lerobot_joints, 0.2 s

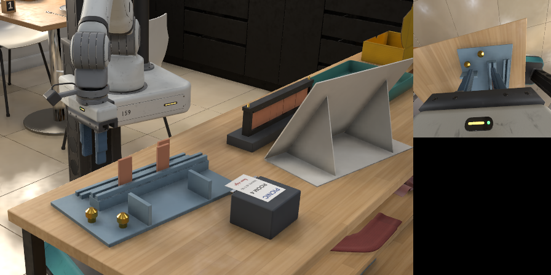R joints 33 45 69 0 66 -131, 617 -359 168, -1 0 -100, -99 -15 1, 40. Torso joints 481. Base. Camera 1706 -864 732, -74 54 -40, 58 82 4
{"j1.pos": 32.7, "j2.pos": 45.0, "j3.pos": 69.1, "j4.pos": -0.3, "j5.pos": 66.2, "j6.pos": -131.0, "grip.pos": 36, "t1.pos": 481.3, "forward.pos": 0.0, "left.pos": 0.0, "turn_left.pos": 0.0}

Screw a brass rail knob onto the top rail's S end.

{"j1.pos": 33.2, "j2.pos": 47.8, "j3.pos": 68.7, "j4.pos": -0.5, "j5.pos": 63.4, "j6.pos": -131.4, "grip.pos": 36, "t1.pos": 481.3, "forward.pos": -0.1, "left.pos": 0.0, "turn_left.pos": 0.0}
